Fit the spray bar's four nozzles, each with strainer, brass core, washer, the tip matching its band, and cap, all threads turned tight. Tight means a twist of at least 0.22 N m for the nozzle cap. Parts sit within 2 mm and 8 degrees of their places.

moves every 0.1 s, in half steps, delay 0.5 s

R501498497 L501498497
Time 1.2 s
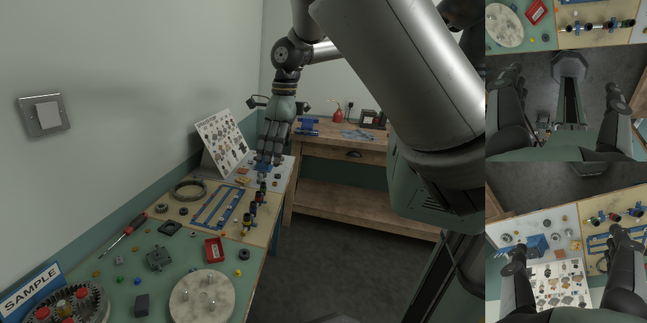C524 R545567479500600499454500411126t500425645i523574647m500574647r477574647e617479494 L525550394500600500547500588126t500576645i523426647m500426647r477426647e516468319

hold
R504496500
R506496504
R510494509501500502500
R512490514501502502500
R516488517501502502500
R518488518501502502500e522494500
R523486523499502503500e528492499
R526486526500502504500e533496501
R529486527500502504500e536500504
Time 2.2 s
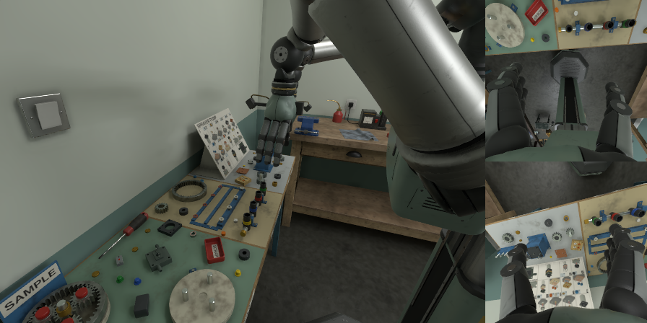C524 R546566481500600500454499411126t500425645i523574647m500574647r477574647e619479494 L525550394500600500547500588126t500576645i523426647m500426647r477426647e516468319

R531486528500502504500e538502504
R534486529498502505500e543504504
R538486530496500506500e546506502 L501500497
R539488527496500506500e549510503
R540490523496500506500e549514503
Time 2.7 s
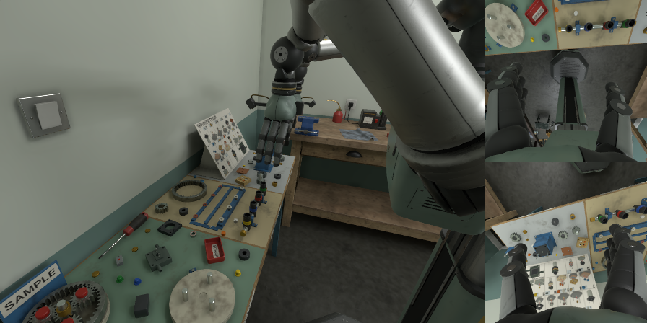C524 R552563488497600499452498412126t500425645i523574647m500574647r477574647e627479495 L525550394500600500547500588126t500576645i523426647m500426647r477426647e516468319

R541494520494500507500e552518505
R542496517492498508500e554522504
R540500514490496508500e554526504
R538504508489496511500e552532505
R536508503489494511500e550538505
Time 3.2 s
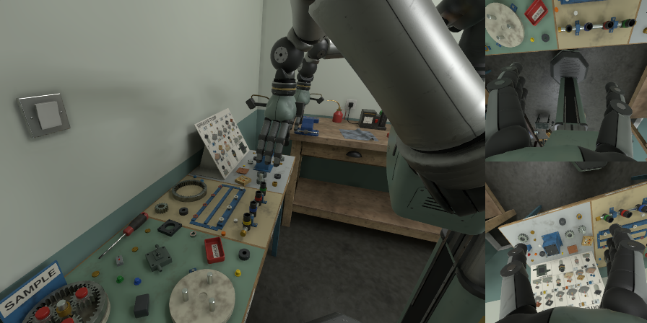C524 R561560497491600496451492413126t500425645i523574647m500574647r477574647e641481496 L525551394500600500547500588126t500576645i523426647m500426647r477426647e516468319

R531512496490490513500e545544505
R524514490488488514500e542550507
R518516482486486514500e535552507
R512520476485484515500e530558509
R503522471485480517500e522562511
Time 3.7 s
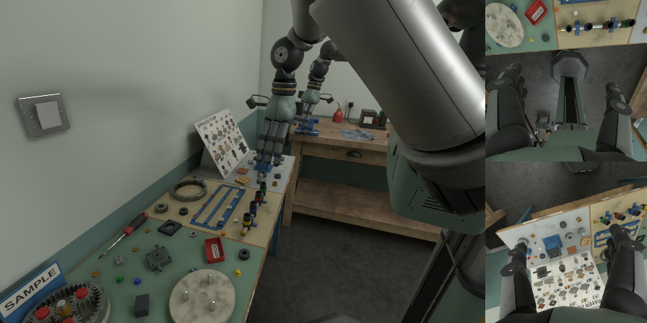C524 R572560501482597487455480413126t500425645i523574647m500574647r477574647e657488498 L525550394500600500547500588126t500576645i523426647m500426647r477426647e516468319

R497520467486478519500e515562509
R494520464489478520500e509562507
R488520462491474519500e502558510
R484518461492472518500e489550511
R480518463494474518500e486550512
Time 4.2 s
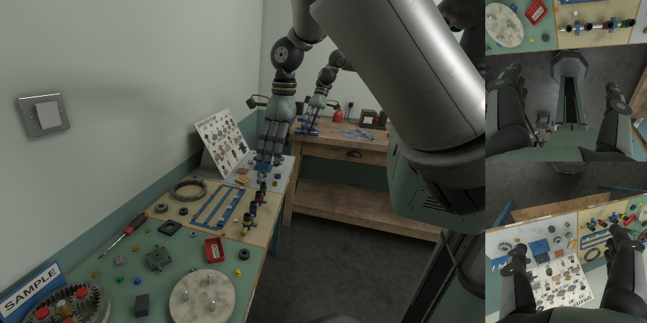C524 R576565497472591471471463412126t500425645i523574647m500574647r477574647e669503500 L525550394500600500547500588126t500576645i523426647m500426647r477426647e516468319

R476518462497472519500e483552511
R475518465499472520500e479546511
R475518465501470519500e470538512 Le500500504
R472514464502470516500e464534513
R469512461505468517500e459528515
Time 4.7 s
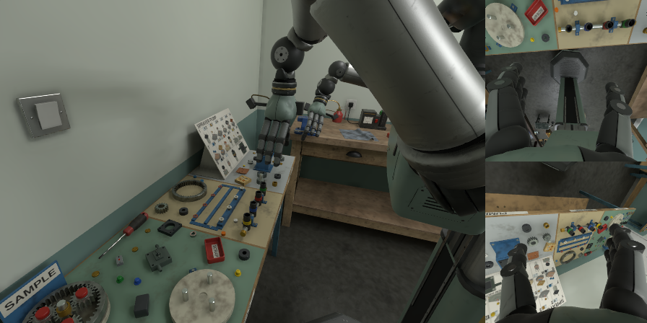C524 R573570488465582455500452412126t500425645i523574647m500574647r477574647e670520502 L525550394500600500547500588126t500576645i523426647m500426647r477426647e516468319

R469512461507466517500e454522515
R469510463507466517500e453516513
R471508462509466516500e452508514
R473506461511466515500e454502508
R474504463512466514500e450494510
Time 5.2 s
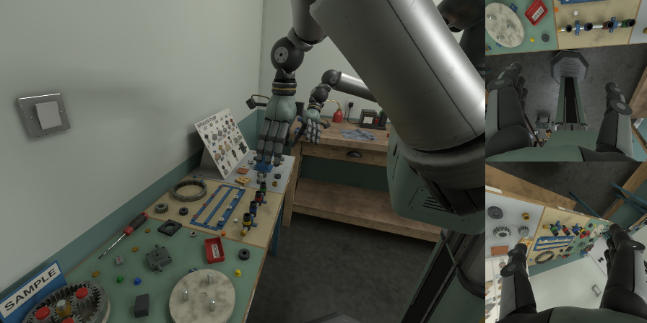C524 R565575479465576445532454417126t500425645i523574647m500574647r477574647e664530505 L525551394500600500547500588126t500576645i523426647m500426647r477426647e516468319

R475504465512466514500e450488510
R479504470514466514500e453484507
R480504473516466513500e451480507
R485504478515468511500e455476506
R486502482517468510500e455470501
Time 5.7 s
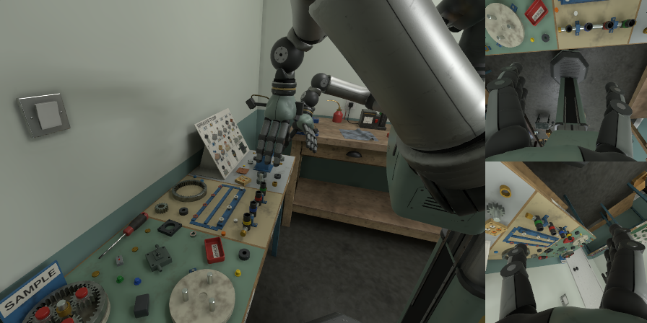C524 R557578469472576441563468429126t500425645i523574647m500574647r477574647e652533509 L525550394500600500547500588126t500576645i523426647m500426647r477426647e516468319

R488500488518470508500e454466499
R491500493520470507500e459460500
R493500499520470507500e464454497
R495500504520472507500e467456494
R498498510521474504500e469456493
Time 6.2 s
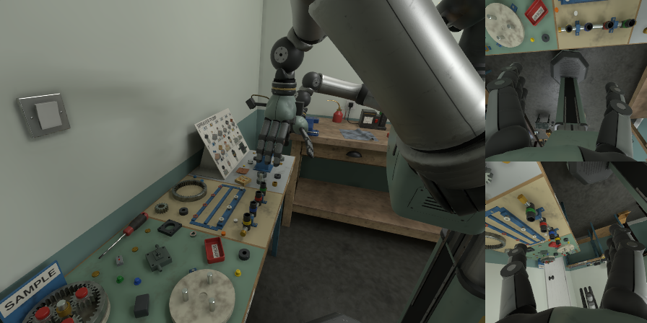C524 R552580462482581444585485450126t500425645i523574647m500574647r477574647e639529510 L525550394500600500547500588126t500576645i523426647m500426647r477426647e516468319

R501496513520476502500e473456492
R501494517520478502500e478452489
R502492521520480502500e482450488
R503492523520482501500e486452488
R505490524518482501500e488456486
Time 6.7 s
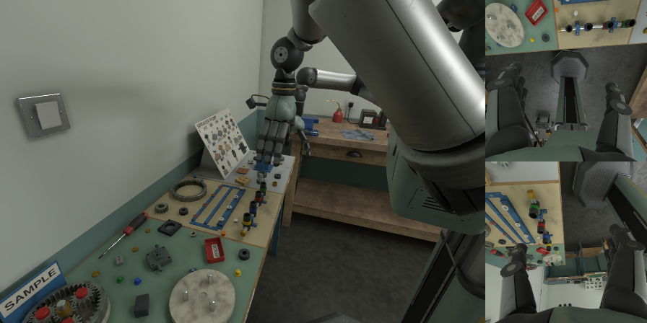C524 R549581463490589456597498474126t500425645i523574647m500574647r477574647e630518510 L525550394500600500547500588126t500576645i523426647m500426647r477426647e516468319

R507488527518484501500e491456484
R508488529517486499500e491458484
R508486529517488499500e491460484
R508486529517488499500e494464485
R509486527514490498500e496466484
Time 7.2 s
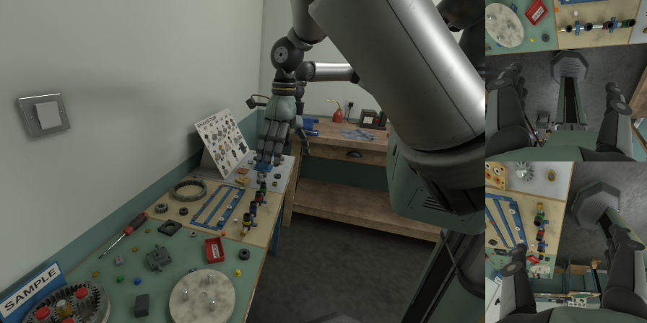C524 R550580469495596472600503494126t500425645i523574647m500574647r477574647e625505507 L525551394500600500547500588126t500576645i523426647m500426647r477426647e516468319

R509486527513492499500e498468486
R508484525513492499500e499472487
R509486522513494499500e499474487
R508488518510496498500e499478487
R507488517508496499500e498482490
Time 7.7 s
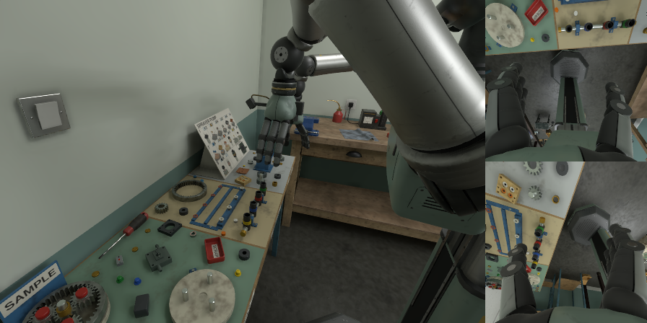C524 R551577478498599486600503508126t500425645i523574647m500574647r477574647e624494503 L525551394500600500547500588126t500576645i523426647m500426647r477426647e516468319

R507488512506496500500e499484492
R506492510506498500500e500488494
R505494507e498492494
R503494503502498499500
hold
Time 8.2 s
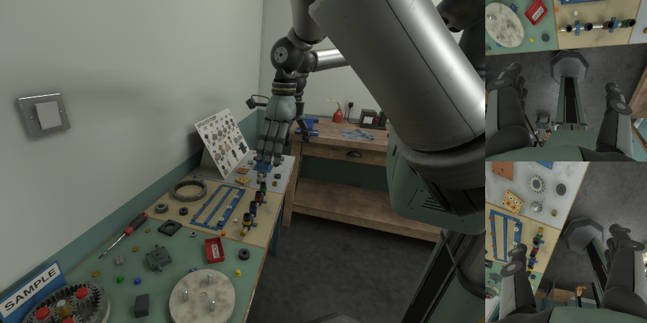C524 R553573485499600496599501514126t500425645i523574647m500574647r477574647e625487500 L525551394500600500547500588126t500576645i523426647m500426647r477426647e516468319

hold
hold
hold
hold
R502498495
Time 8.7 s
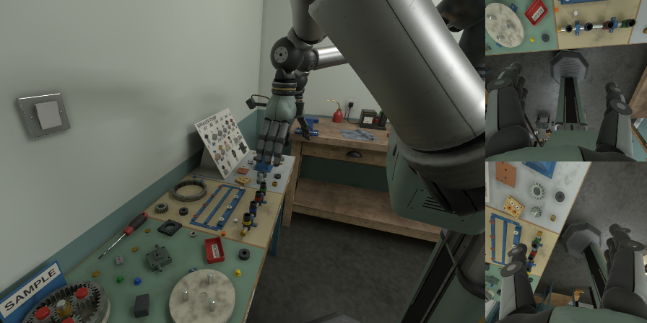C524 R554572488500600500599500516126t500425645i523574647m500574647r477574647e626484498 L525551394500600500547500588126t500576645i523426647m500426647r477426647e516468319

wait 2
R502498499500498500500
R507510506500486500500
R511526515500472500500
R517544525500452500500
R521556535502440499500
R521554535502456499500
R518544527500480500500e509538518
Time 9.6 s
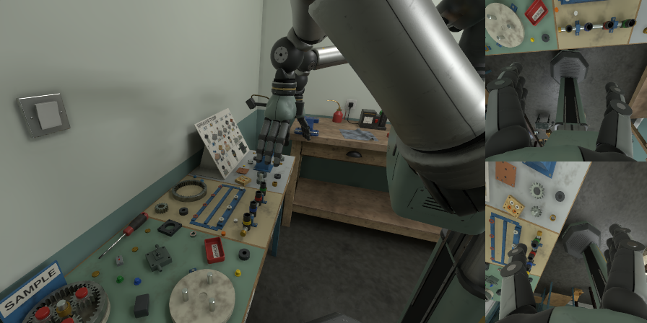C524 R554572487500600500599500517126t500425645i523574647m500574647r477574647e626484498 L525551394500600500547500588126t500576645i523426647m500426647r477426647e516468319

R514532518e506534515
R508520510
R503506503
hold
hold
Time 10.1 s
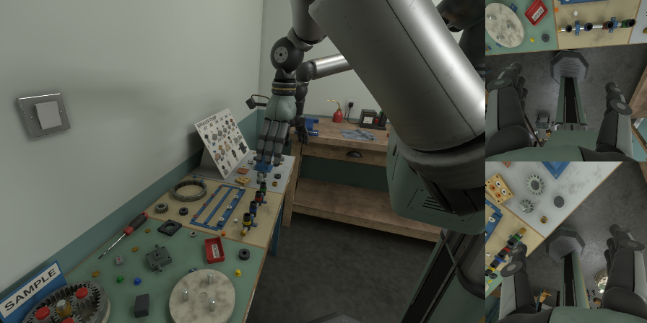C524 R558584495500600500585500553126t500425645i523574647m500574647r477574647e629490502 L525551394500600500547500588126t500576645i523426647m500426647r477426647e516468319

hold
B501500499
B507498489
B517494472
B527490455
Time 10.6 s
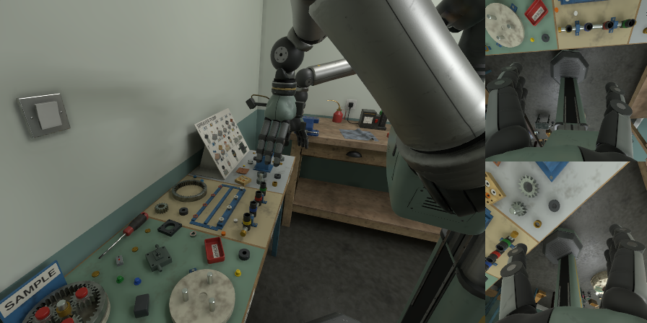C524 R560589498500600500584500555126t500425645i523574647m500574647r477574647e630495504 L525550394500600500547500588126t500576645i523426647m500426647r477426647e516468319

B533488446
B533488448
B526490459
B515494476
hold
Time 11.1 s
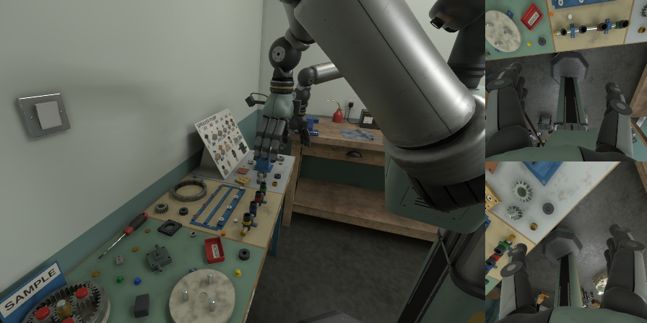C524 R565588504500600500587500550126t500425645i523574647m500574647r477574647e633494506 L524550402500600501552499586126t500576645i523426647m500426647r477426647e512468326

hold
hold
hold
R497506508
hold
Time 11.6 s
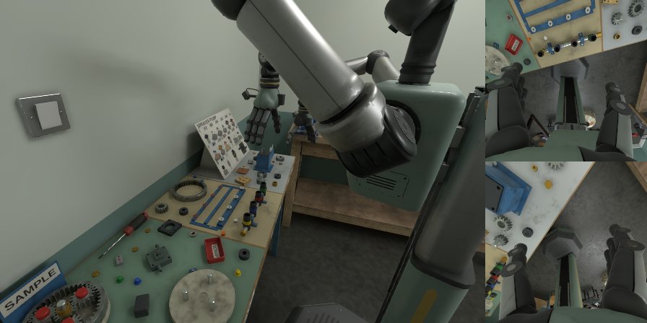C524 R577590524500600499593500537126t500425645i523574647m500574647r477574647e647495514 L521551430500600500564500577126t500576645i523426647m500426647r477426647e498468356

hold
hold
hold
hold
Li500498499r500498499
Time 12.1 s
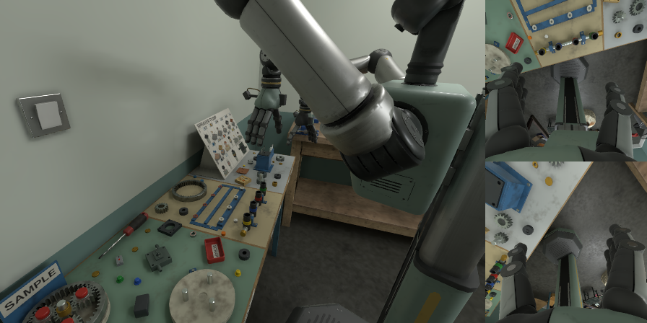C524 R577589523500600500593500537126t500425645i523574647m500574647r477574647e646495514 L521551428500600500564500577126t500576645i523426647m500426647r477426647e498468356

Li500491496r500491496
Li500483491r500483491
Li500481489r500481489
Li500480487r500480487
Li500485489r500485489
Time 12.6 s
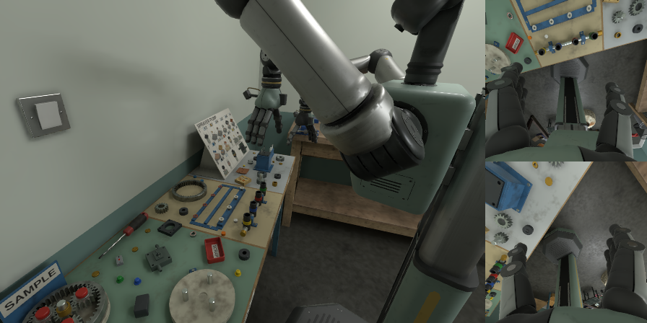C524 R577589522500600500593500537126t500425645i523574647m500574647r477574647e646495514 L521550428500600500564500577126t500576645i523426647m500426647r477426647e498468356

hold
hold
hold
L496508495500488500500t500496500m500504500e504496498
L491516493500474500500t500493500m500507500e505494496
